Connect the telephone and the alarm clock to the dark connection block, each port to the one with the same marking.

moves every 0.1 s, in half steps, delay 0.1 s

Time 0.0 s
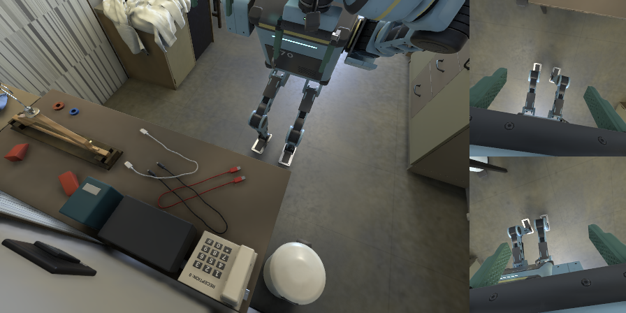C560 R483583424500600500411500546110e458547494 L539590368500600500412500547110e611564363

hold
B503500501
B512499504
B523498508
B535497512
B545496515
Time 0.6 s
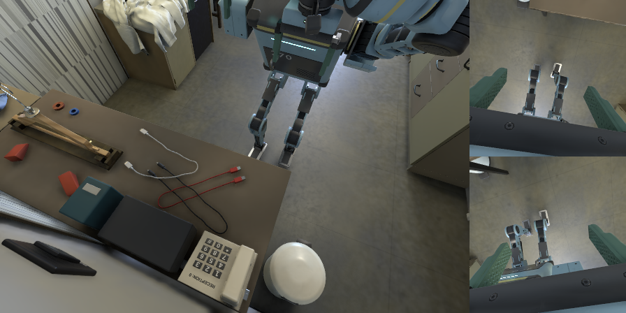C560 R481583417500600499410500544110e456547489 L537590362499600500411500545110e610564360

B553495518
B558495520
B562495521
B564495521
B564495522
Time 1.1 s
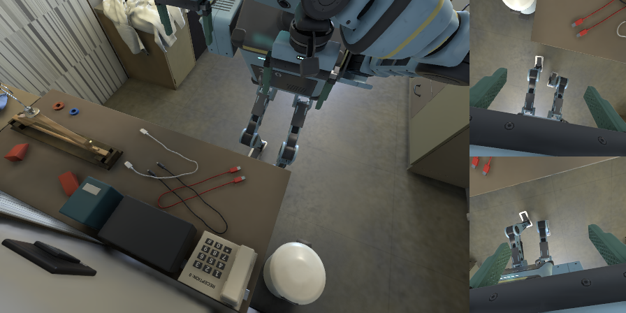C560 R469583383500600500407500538110e440547456 L529590333500600500408500539110e603564337

B562495521
B557495519
B550496517
B541497514
B531497511
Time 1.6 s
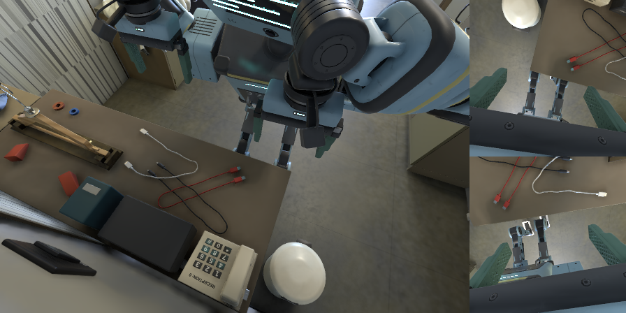C560 R459583348500600500405500531110e425547417 L524590303500600500405500532110e597564312

B520498507
B509499503
hold
hold
hold
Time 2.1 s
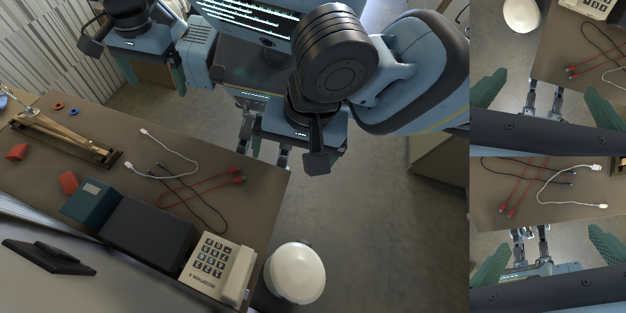C560 R458583341500600500404500529110e421547405 L523590296500600500405500530110e595564304

hold
hold
hold
hold
L495514505498486500460
L490528510496472501460
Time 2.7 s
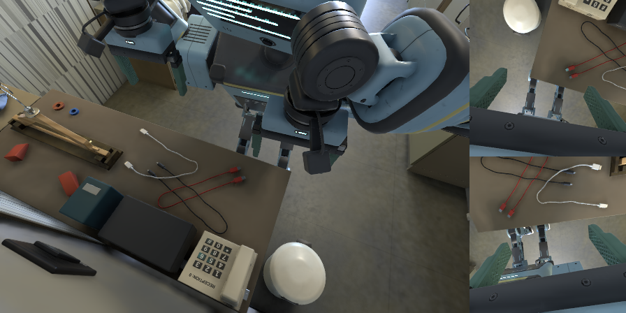C560 R458583341500600500404500529110e421547406 L523590296500600500405500530110e595564304

L486534513494466501460
L486534513494464501460
L486536513494464501460
L486536513494464499461
L486534513494462499500e489504496
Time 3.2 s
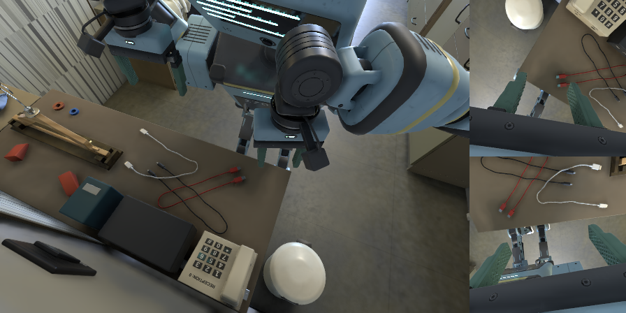C560 R458583341500600500404500529110e421547406 L520599299500600495400500500051e595564304

L486534513494462499500e486510492
L488536512496464499500e485504497
L488536514496464499500e484500501
L488534514494464499500e480510494
L487534515493464497500e476516490
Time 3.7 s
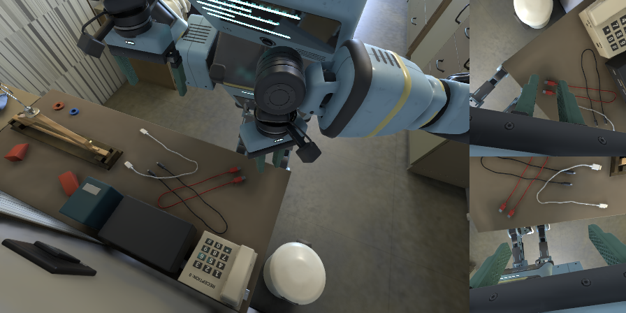C560 R458583340500600500404500529110e421547406 L516609303504599490406500465027e591565304

L486536513495464497500e477508496
L488536514495464497500
L488534514495462497500
L488534514495462497500
L488534514495464497500e471514495
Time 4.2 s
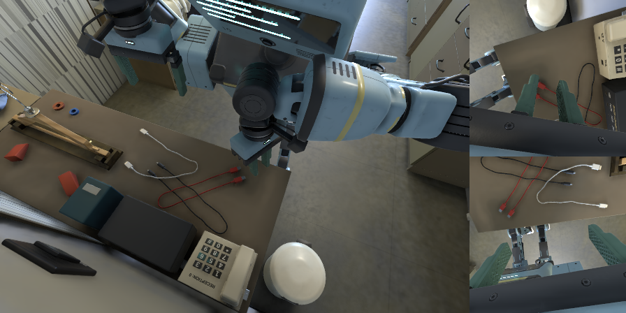C560 R458583341500600500404500529110e421547406 L513619307511599488424500435027e584566303

L488534514497464496500e470522491
L488536514497464496500
L488536514497464494500
L489534516497464494500
L487534517497464494500
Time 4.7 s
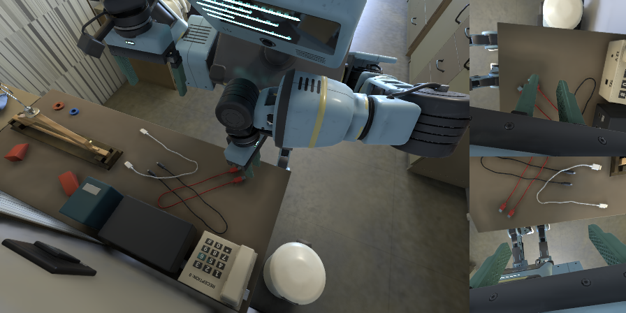C560 R458583341500600500404500529110e421547406 L510628311519598489451500413027e576570303

L489536516497464494500
L489536516499462496500
L487534517499462496500
L487534517499464494500
L489534516499464494500
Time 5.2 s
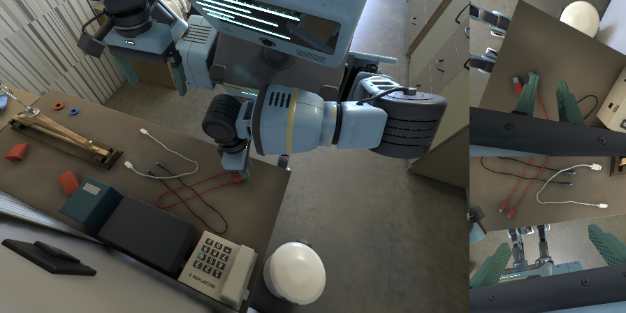C560 R458583341500600500404500529110e421547406 L506638316526596496485500401027e567572304

L487534519501464494500
L487536519501464494500
L487536517501464496500e476510504
L489532516501466496500
L488526514501470496500
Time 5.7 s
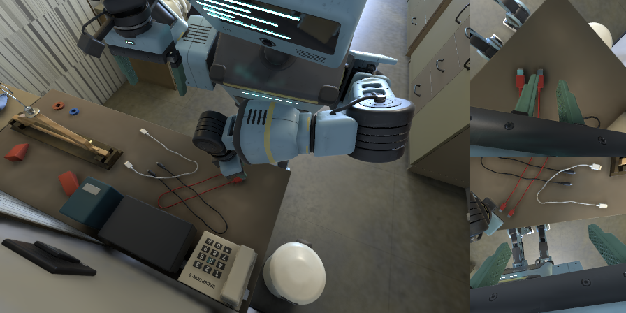C560 R458583341500600500404500529110e421547406 L503648320532595506519500402027e560576305

L494518509502482498500
hold
L500500500
hold
L500502500
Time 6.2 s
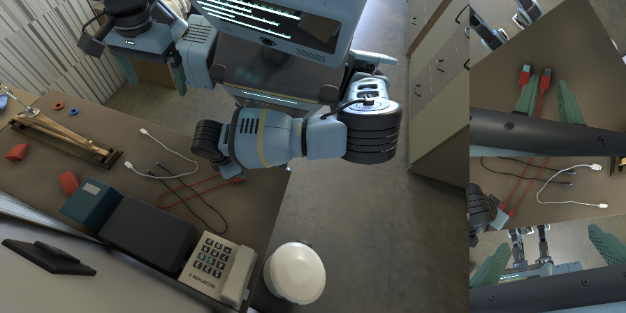C560 R458583341500600500404500529110e421547406 L501652323532594512534500406027e557578305

L498518498
L495534497
L493544495
L491546496
L495538497
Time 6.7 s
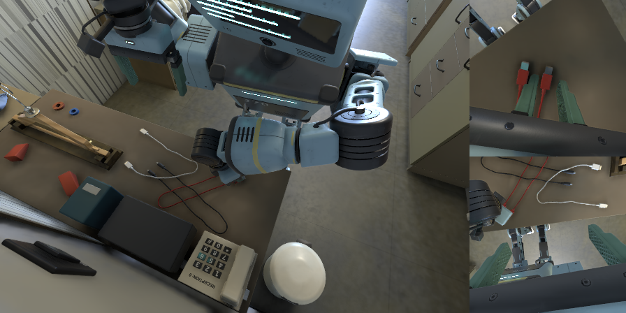C560 R458583341500600500404500529110e421547406 L500659322532594512533500406027e556582304

L498528500
L500524500
L500522500
hold
hold
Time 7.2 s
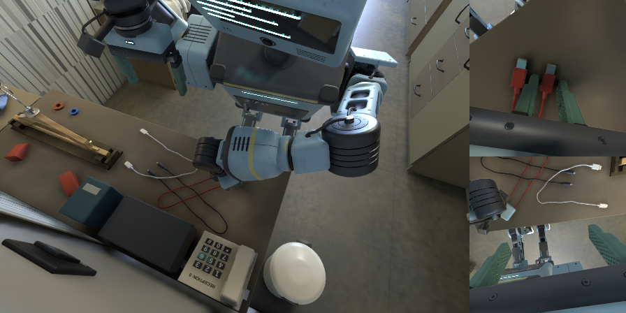C560 R458583341500600500404500529110e421547406 L500667322532594512533500406027e554586303

L500500500
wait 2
L500504500
L500506500
L500504500500502500500
L500502500
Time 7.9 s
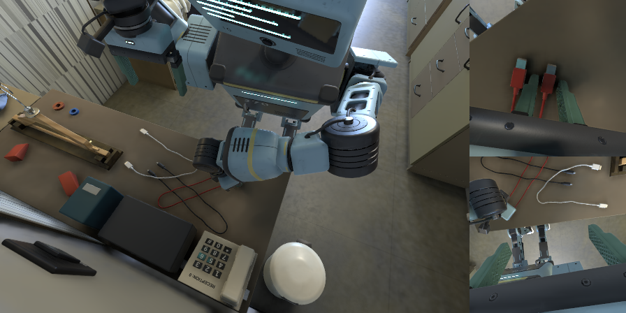C560 R458583341500600500404500529110e421547406 L500668322532594512533500406027e553587303

hold
L500500500500500500473
hold
hold
hold
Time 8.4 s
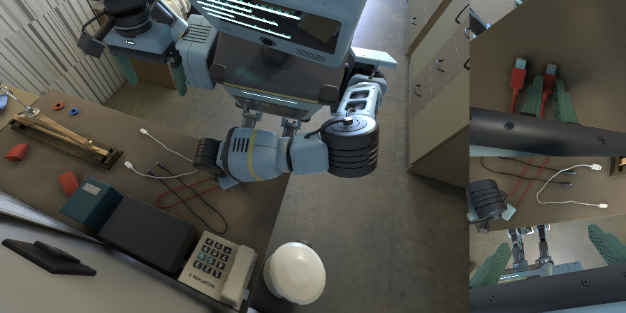C560 R458583341500600500404500529110e421547406 L500668322532594511532500405015e553587303

L500498500
L500482498500506500500
L499466496500514500500
L499466492500524500500
L500474488500534498500
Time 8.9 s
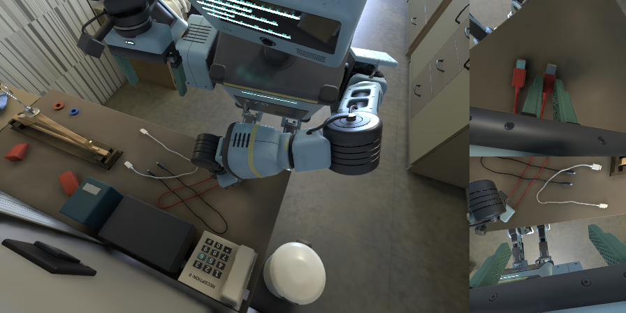C560 R458583341500600500404500529110e421547406 L500663321533594509525500403015e554585303

L497478484500538498500
L497480484500538500500e498484509
L497482484500538500500
L497484484500538500500
L496486480500538500500
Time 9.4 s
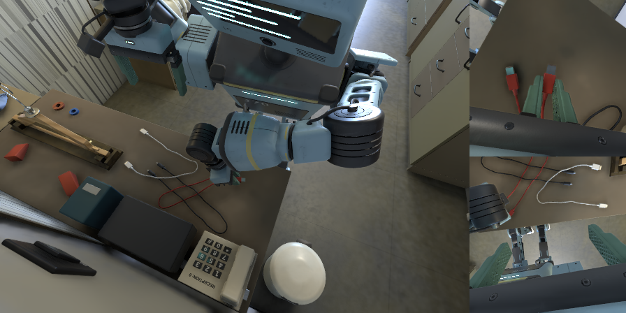C560 R458583341500600500404500529110e421547406 L499657317535594497490500401015e553582305

L496488480500538500500
L496490478500538500500
L496492478500538500500
L494494477500538500500
L494496477500538500500
